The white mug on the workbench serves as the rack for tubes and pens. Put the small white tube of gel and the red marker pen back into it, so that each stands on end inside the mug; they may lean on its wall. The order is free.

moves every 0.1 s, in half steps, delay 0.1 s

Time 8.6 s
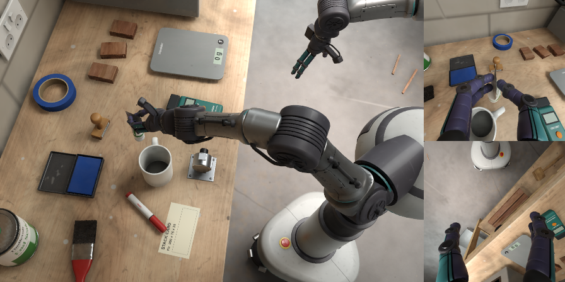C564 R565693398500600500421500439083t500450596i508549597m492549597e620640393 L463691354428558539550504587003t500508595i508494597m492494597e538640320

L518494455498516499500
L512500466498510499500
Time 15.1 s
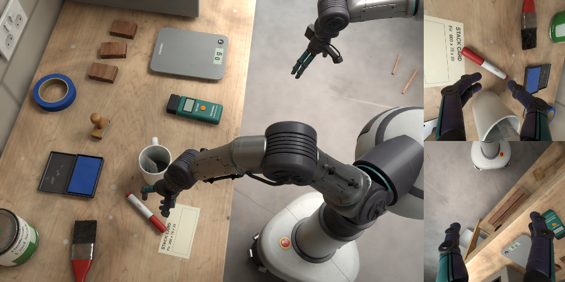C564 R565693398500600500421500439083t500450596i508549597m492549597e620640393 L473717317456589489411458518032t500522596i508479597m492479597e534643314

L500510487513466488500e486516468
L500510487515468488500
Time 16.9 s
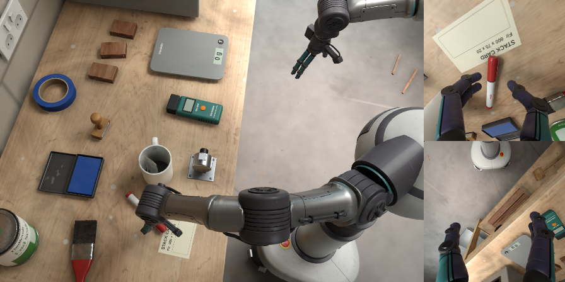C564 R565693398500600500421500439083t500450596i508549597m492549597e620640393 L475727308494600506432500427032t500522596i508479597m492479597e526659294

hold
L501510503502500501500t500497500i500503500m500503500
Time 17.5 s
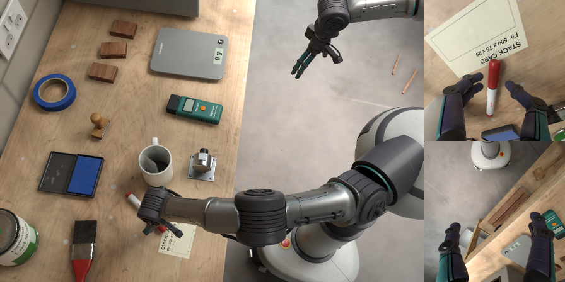C564 R565693398500600500421500439083t500450596i508549597m492549597e620640393 L475734308494600507432501427027t500519595i508481597m492481597e524662294

L499530502e494522494
L500516500t500495500i500505500m500505500e498512495
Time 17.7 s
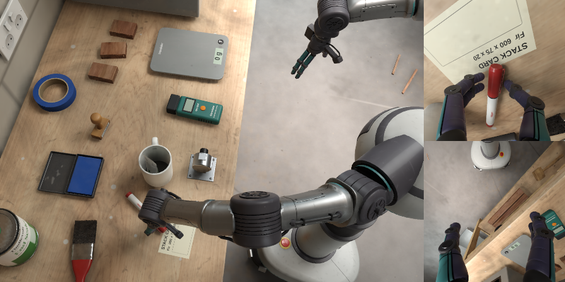C564 R565693398500600500421500439083t500450596i508549597m492549597e620640393 L475738309494600507432501427022t500517596i508483597m492484597e523665294

Lt500495500i500505500m500505500
Li500505500m500505500
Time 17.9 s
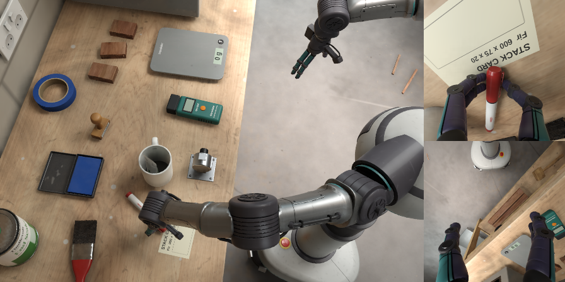C564 R565693398500600500421500439083t500450596i508549597m492549597e620640393 L475739309494600506432500427018t500515596i508486597m492486597e523666293

Lt500498500i500502500m500501500
Lt500492497i500506498m500506498
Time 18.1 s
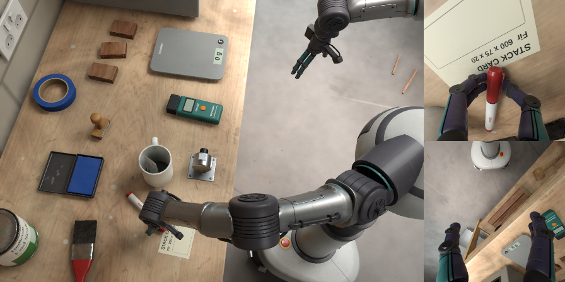C564 R565693398500600500421500439083t500450596i508549597m492549597e620640393 L475739309494600507432501427016t500514597i508487597m492487597e523666293

Lt500485493i500510495m500511495
Lt500482490i500513494m500515493
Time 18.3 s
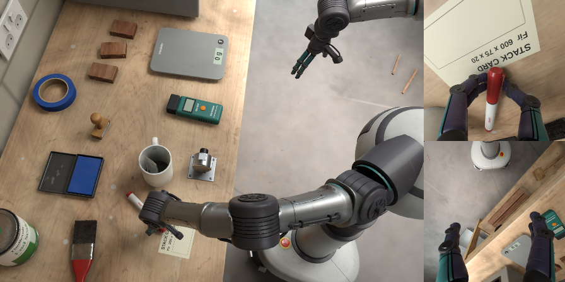C564 R565693398500600500421500439083t500450596i508549597m492549597e620640393 L475739309494600507432501427014t500513596i508488597m492487597e523666293

Lt500483492m500514494
L500496500i500513495m500514494
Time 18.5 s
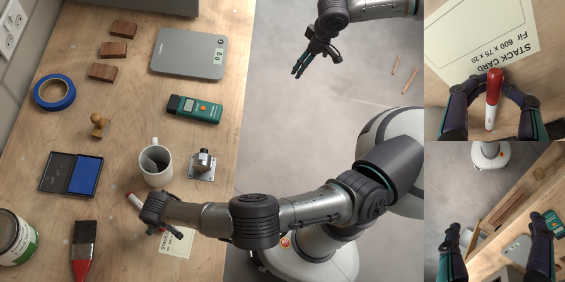C564 R565693398500600500421500439083t500450596i508549597m492549597e620640393 L475739309494600507432501427012t500511595i508489596m492488596e523666293

L500486500
L500474500497500501500
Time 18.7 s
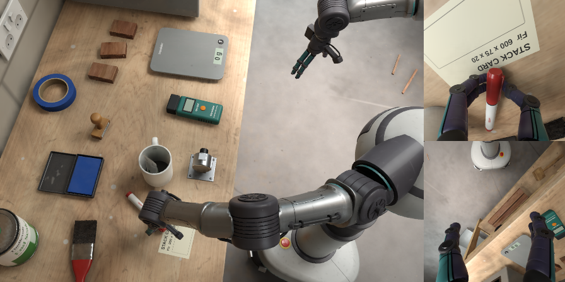C564 R565693398500600500421500439083t500450596i508549597m492549597e620640393 L475739309494600506432501427011t500511595i508489596m492488596e523666293

L501454503491506501500
L502436507484512498500
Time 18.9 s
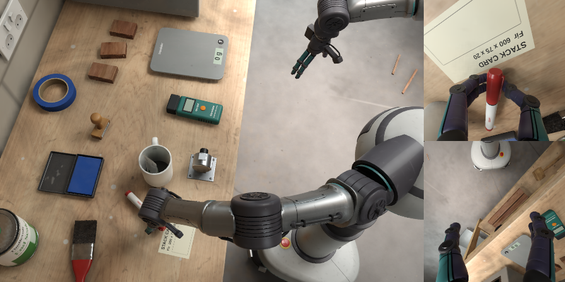C564 R565693398500600500421500439083t500450596i508549597m492549597e620640393 L475735309493600505432499427011t500511595i508489596m492488596e523665293

L500426511477516498500
L500422511472520496500
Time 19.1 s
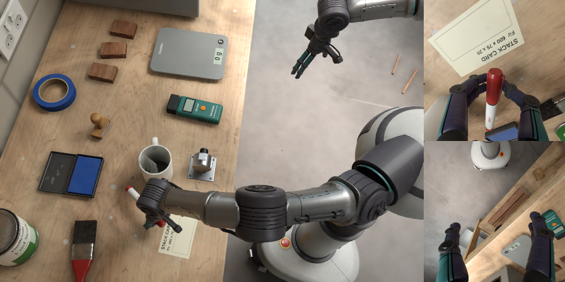C564 R565693398500600500421500439083t500450596i508549597m492549597e620640393 L475728310494600498428495431011t500511595i508489596m492488596e524660295

L500422513470520496500
L500422513469520498500
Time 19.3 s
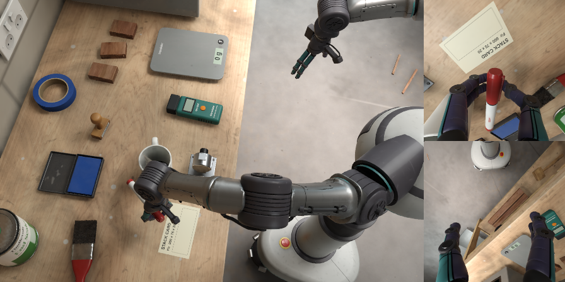C564 R565693398500600500421500439083t500450596i508549597m492549597e620640393 L475719311495599488423488438011t500511595i508489596m492488596e526656299

L502424511469522498500
L502424511470522496500
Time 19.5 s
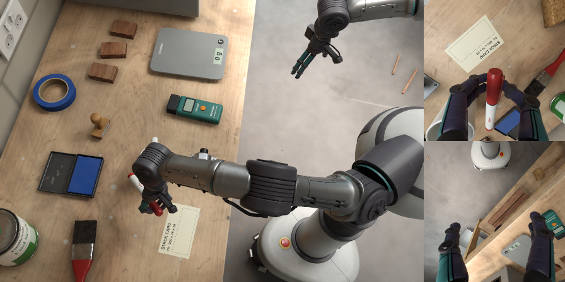C564 R565693398500600500421500439083t500450596i508549597m492549597e620640393 L475711312494597476418482446011t500511595i508489596m492488596e527652304

L502430513470522496500
L501438515469520498500
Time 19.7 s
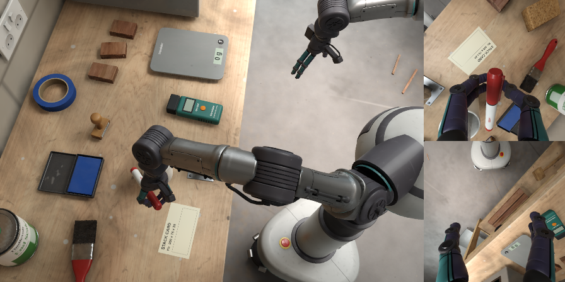C564 R565693398500600500421500439083t500450596i508549597m492549597e620640393 L475703313494594466413478455011t500511595i508489596m492488596e528650308

L500444517471520498500
L502452520471520498500
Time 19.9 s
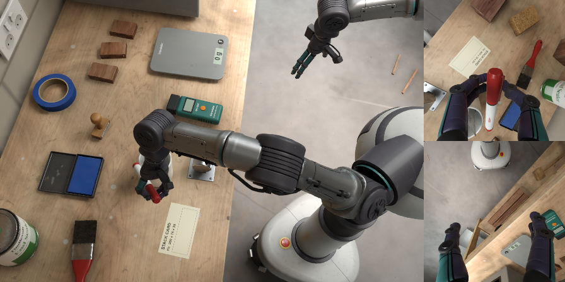C564 R565693398500600500421500439083t500450596i508549597m492549597e620640393 L475696315491589456410474465011t500511595i508489596m492488596e529648312

L503460522469522498500
L501466526470522496500
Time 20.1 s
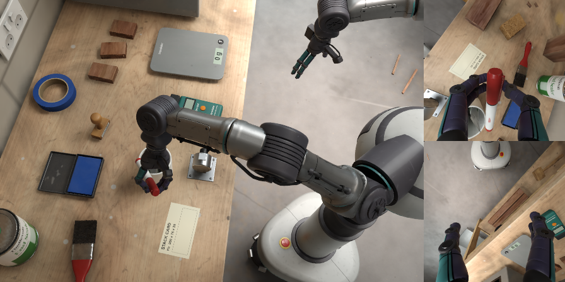C564 R565693398500600500421500439083t500450596i508549597m492549597e620640393 L475691317488584447407471475011t500511595i508489596m492488596e530647317

L501472528470520496500
L501478528469520498500
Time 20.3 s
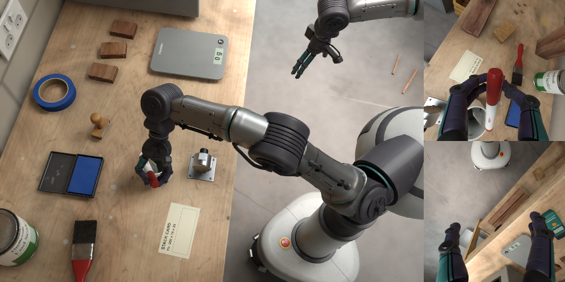C564 R565693398500600500421500439083t500450596i508549597m492549597e620640393 L475687320485578439405471486011t500511595i508489596m492488596e531647321

L503482529469522498500
L505484529469522498500
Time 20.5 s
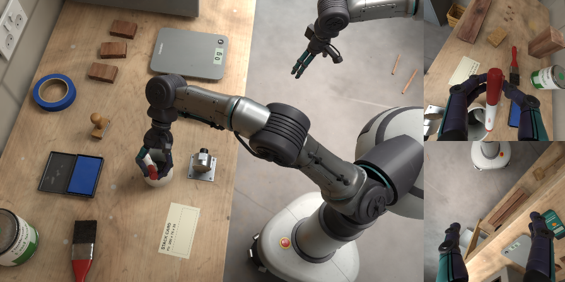C564 R565693398500600500421500439083t500450596i508549597m492549597e620640393 L475685323481570431404471497011t500511595i508489596m492488596e532648326

L504488531471522498500
L501492532471522498500
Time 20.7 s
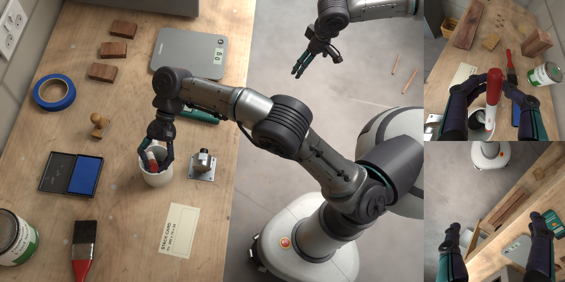C564 R565693398500600500421500439083t500450596i508549597m492549597e620640393 L475684326475562425404472508011t500511595i508489596m492488596e533648330

L501496534470522496500
L503498535470520496500e515514541
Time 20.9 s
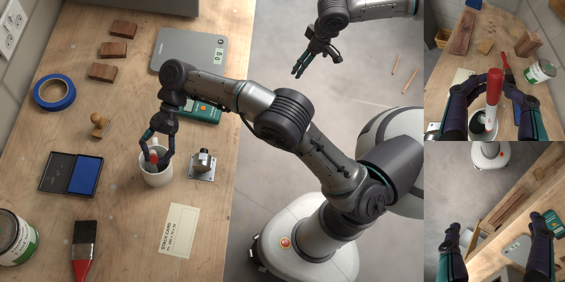C564 R565693398500600500421500439083t500450596i508549597m492549597e620640393 L475683329470554421405475519011t500511595i508489596m492488596e535649334

L503502535469520498500
L503504535469522498500
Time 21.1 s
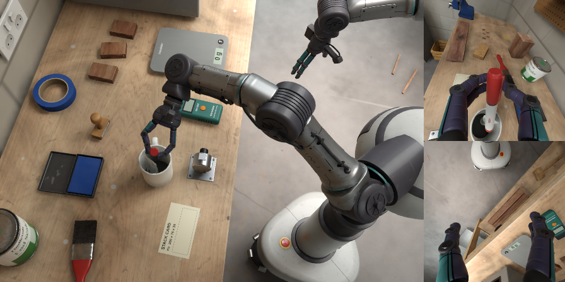C564 R565693398500600500421500439083t500450596i508549597m492549597e620640393 L476683333464545418407479529011t500511595i508489596m492488596e536650338

L504506535471522498500
L504508535471520498500
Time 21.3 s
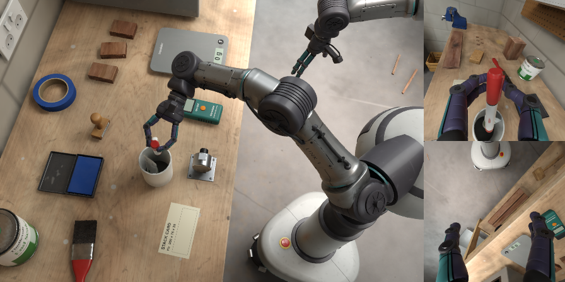C564 R565693398500600500421500439083t500450596i508549597m492549597e620640393 L476683337458535417409484539011t500511595i508489596m492488596e538652342

L503510535472520496500
L503510535472520496500
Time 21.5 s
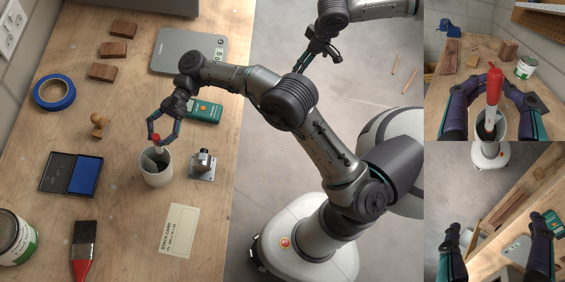C564 R565693398500600500421500439083t500450596i508549597m492549597e620640393 L476684341452527417412490547011t500511595i508489596m492488596e539653345

L501508526477516498500
L501504515485510499500
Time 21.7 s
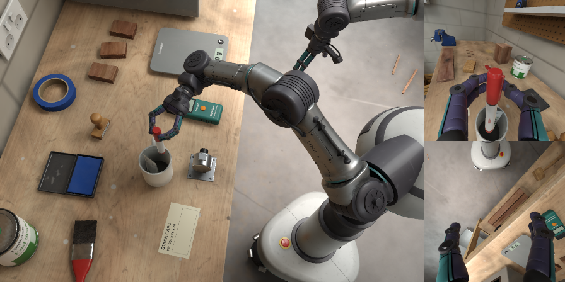C564 R565693398500600500421500439083t500450596i508549597m492549597e620640393 L476685345446519418416496554011t500511595i508489596m492488596e540655348

L502502507
hold
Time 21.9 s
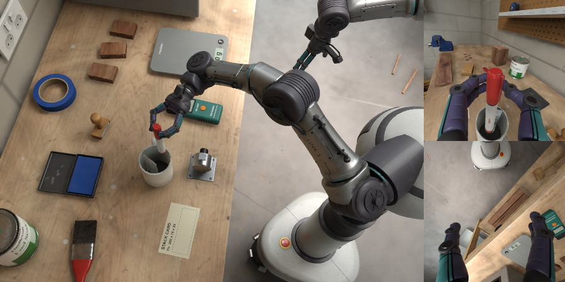C564 R565693398500600500421500439083t500450596i508549597m492549597e620640393 L476685346444515419418499557011t500511595i508489596m492488596e541657350

L500500500500500500500
hold
hold
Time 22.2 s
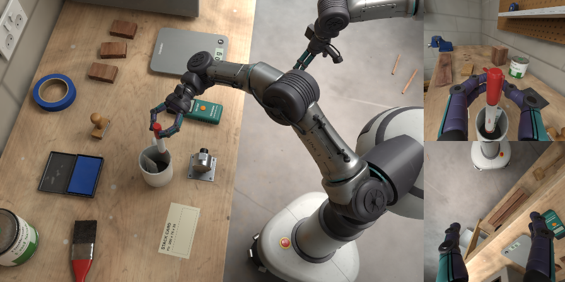C564 R565693398500600500421500439083t500450596i508549597m492549597e620640393 L476686346444515419418499557011t500511595i508489596m492488596e541657350

L499504496497500501500
L496516492495500502500
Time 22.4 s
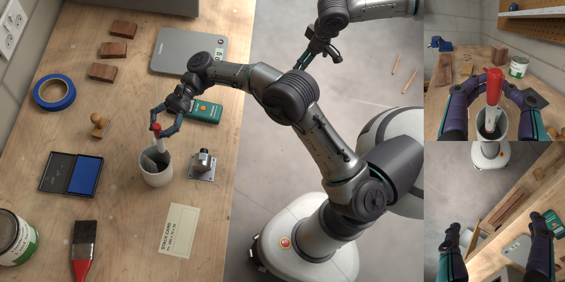C564 R565693398500600500421500439083t500450596i508549597m492549597e620640393 L476686346444515419418499557011t500511595i508489596m492488596e541657350

L496538494496500501500
L499560497
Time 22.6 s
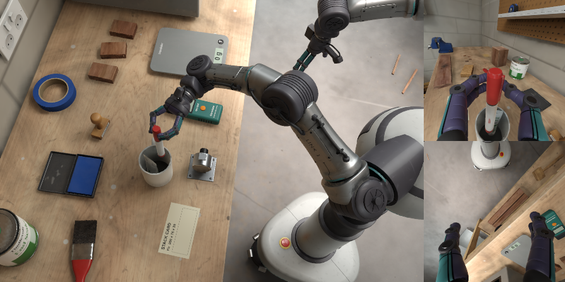C564 R565693398500600500421500439083t500450596i508549597m492549597e620640393 L475688345443513419418500557011t500511595i508489596m492488596e541658350

L500576500
L500584500
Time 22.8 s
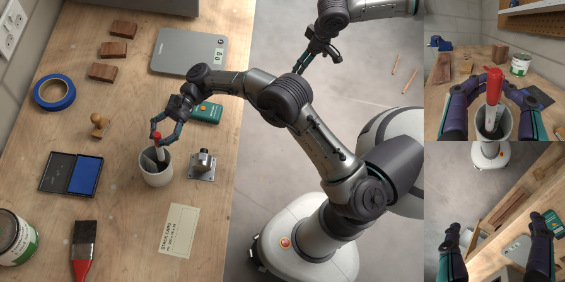C564 R565693398500600500421500439083t500450596i508549597m492549597e620640393 L475696345443513419418500557011t500511595i508489596m492488596e539661351

L500574500
L501556498
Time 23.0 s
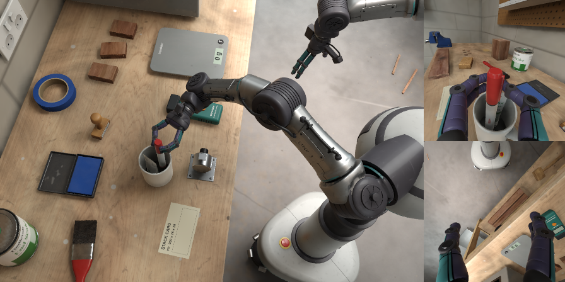C564 R565693398500600500421500439083t500450596i508549597m492549597e620640393 L475705345443513419418500557011t500511595i508489596m492488596e538667353

L501536498
L500522500
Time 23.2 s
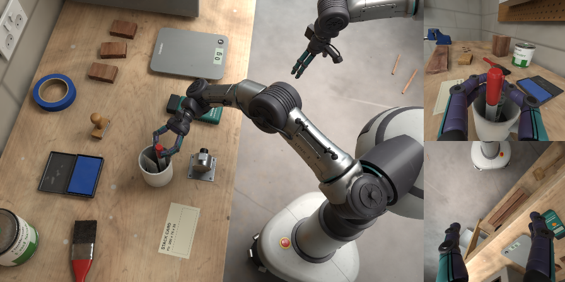C564 R565693398500600500421500439083t500450596i508549597m492549597e620640393 L475710345443513419418500557011t500511595i508489596m492488596e536672353

L500510500
hold
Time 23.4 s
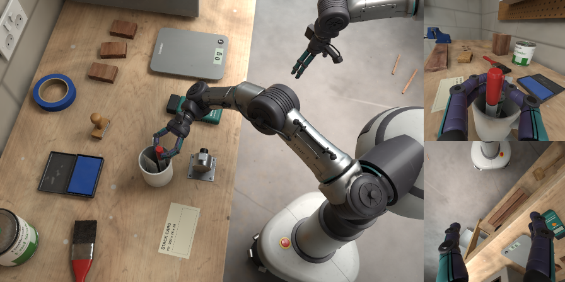C564 R565693398500600500421500439083t500450596i508549597m492549597e620640393 L475712345443513419418500557011t500511595i508489596m492488596e536674353

hold
L500502500t500492497i500507498m500508497
Lt500499500i500501500m500501500
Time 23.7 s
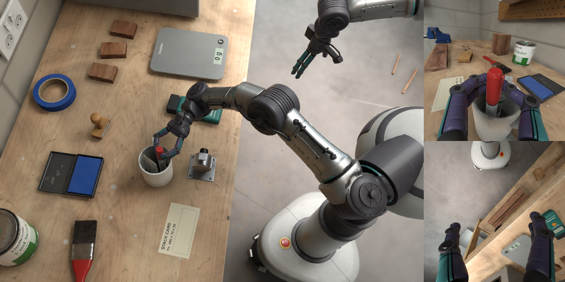C564 R565693398500600500421500439083t500450596i508549597m492549597e620640393 L475712345443513419418500557011t500511595i508489596m492488596e536674353

L502502501t500501500i500499500m500499500
hold
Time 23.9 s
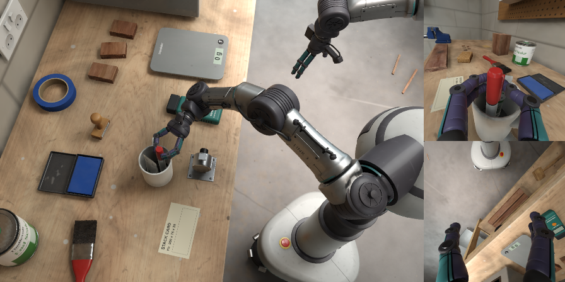C564 R565693398500600500421500439083t500450596i508549597m492549597e620640393 L475712345443513419418500557013t500512596i508488596m492488596e536674353

Lt500500499i500499500m500499500
Lt500501500i500499500m500499500
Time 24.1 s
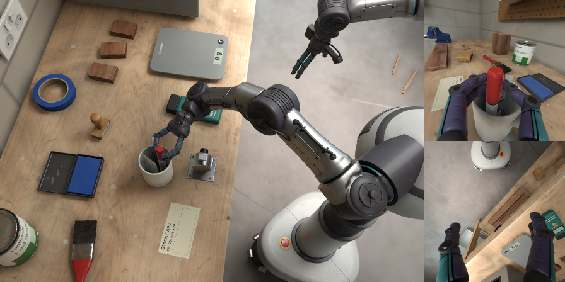C564 R565693398500600500421500439083t500450596i508549597m492549597e620640393 L475713345443513419418500557015t500513596i508487597m492487597e536674354

L502492501t500504500i500496500m500496500
L503480503t500501500i500499500m500499500
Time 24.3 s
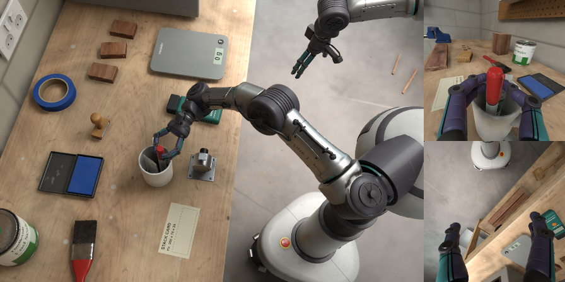C564 R565693398500600500421500439083t500450596i508549597m492549597e620640393 L475713345443513419418500557015t500513595i508487597m492486597e536674354

L507464509t500505500i500496500m500496500
L513450517t500507500i500493500m500493500
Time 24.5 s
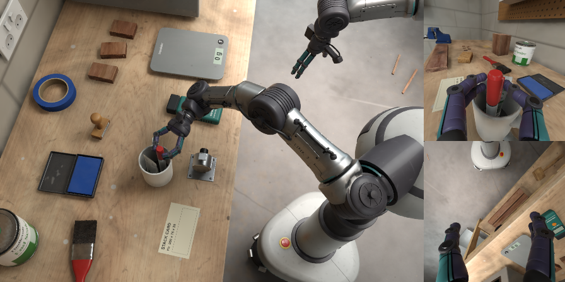C564 R565693398500600500421500439083t500450596i508549597m492549597e620640393 L476711346443513419418500557019t500515596i508485597m492484597e536673354

L523440531t500511500i500489500m500490500
L528436540t500512500i500488500m500488500
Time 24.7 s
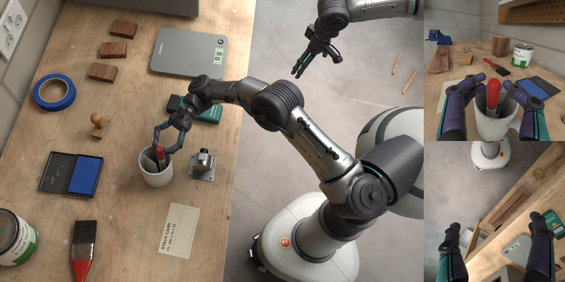C564 R565693398500600500421500439083t500450596i508549597m492549597e620640393 L477706347443513419418500557024t500518596i508483597m492482597e538669354

L528440540e530476512
L523450531
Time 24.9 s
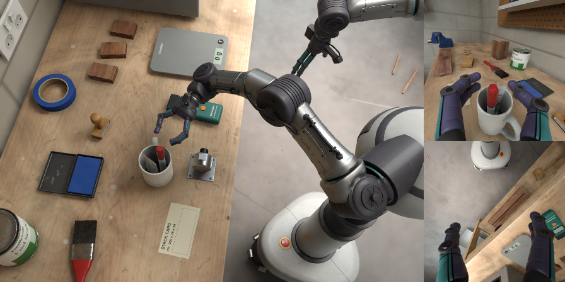C564 R565693398500600500421500439083t500450596i508549597m492549597e620640393 L480699352443513419418500557037t500525596i508476597m492476597e540666355

L515466522m500498500
L510480514
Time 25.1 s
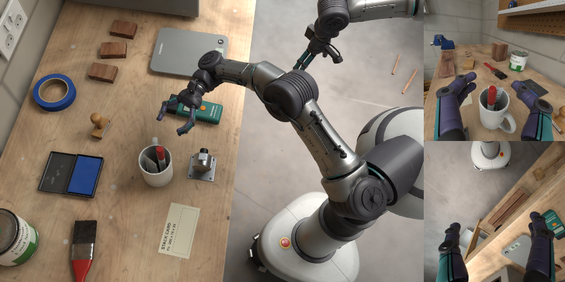C564 R565693398500600500421500439083t500450596i508549597m492549597e620640393 L482693355443513419418500557046t500529596i508472597m492471597e543664356

L506490506
hold
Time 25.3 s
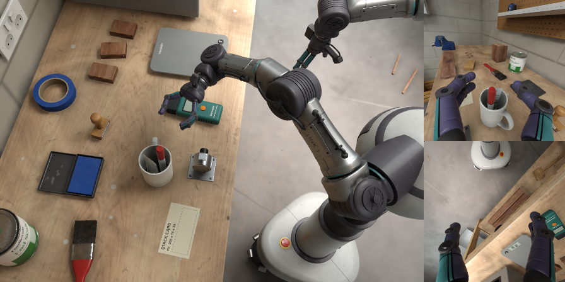C564 R565693398500600500421500439083t500450596i508549597m492549597e620640393 L484691357443513419418500557047t500530596i508471597m492471597e544663356

hold
hold
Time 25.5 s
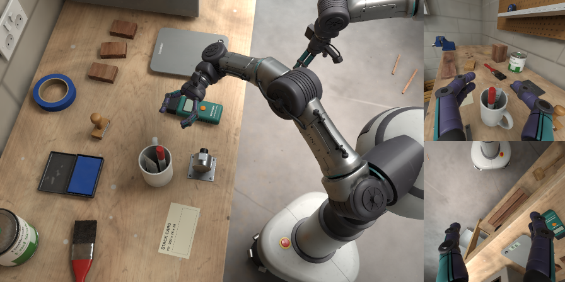C564 R565693398500600500421500439083t500450596i508549597m492549597e620640393 L484690357443513419418500557047t500530596i508471597m492471597e544663356

hold
hold
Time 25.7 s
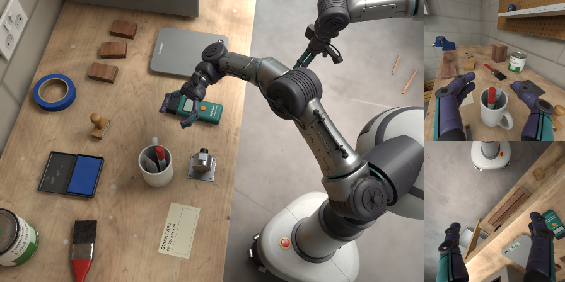C564 R565693398500600500421500439083t500450596i508549597m492549597e620640393 L484690357443513419418500557047t500530596i508471597m492471597e544663356

hold
hold
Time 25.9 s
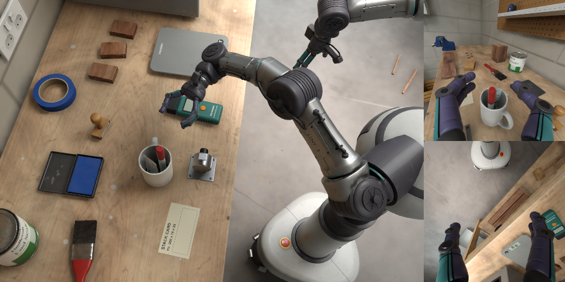C564 R565693398500600500421500439083t500450596i508549597m492549597e620640393 L484690357443513419418500557047t500530596i508471597m492471597e544663356

hold
hold
